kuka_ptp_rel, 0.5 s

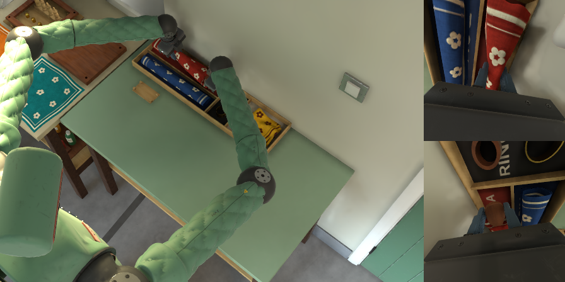R joints 69 6 -84 61 68 -62 -36, 948 179 56, 22 27 -94, -97 0 -23, 40. L joints 75 45 -92 74 76 -64 -56, 950 388 63, 20 0 -98, 98 1 20, 25. Torso joints 735. Base. Camera 16 -562 1809, 36 30 -88, 64 -77 0

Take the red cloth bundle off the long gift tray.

R: PTP_REL {A1 2.01, A2 2.92, A3 -0.95, A4 6.65, A5 -1.54, A6 -0.65, A7 4.25}
R: GRIP(0.5)
L: PTP_REL {A1 1.52, A2 2.23, A3 0.68, A4 5.31, A5 -1.88, A6 -1.28, A7 3.27}
L: GRIP(21.2)
